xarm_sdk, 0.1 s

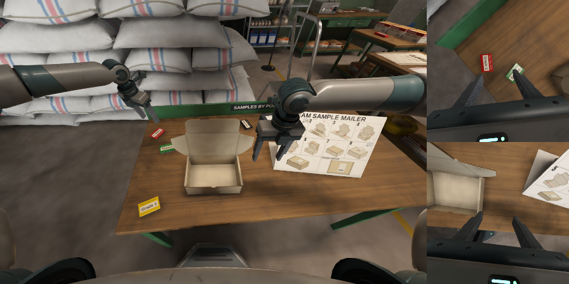R 460 -201 213, 0 0 -100, 3 -100 0, 80. L 717 323 186, 18 -10 -98, -44 -90 1, 80. Base. Head 0 49. Camera 134 1 673, 66 0 -76, 0 -100 0
right.set_servo_cartesian([459.5, -200.9, 212.7, 180.0, 0.1, 1.5])
right.set_gripper_position(531)
left.set_servo_cartesian([716.9, 322.7, 186.0, 179.3, -12.1, -25.7])
left.set_gripper_position(532)
base.move(0.0, 0.0, 0.0)
head.move(0.1, 48.8)

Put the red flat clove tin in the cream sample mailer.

right.set_servo_cartesian([459.4, -200.9, 212.7, 180.0, 0.1, 1.5])
left.set_servo_cartesian([749.8, 337.1, 123.7, 180.0, -13.4, -27.9])
base.move(-0.1, 0.1, 0.0)
head.move(-0.1, 48.7)
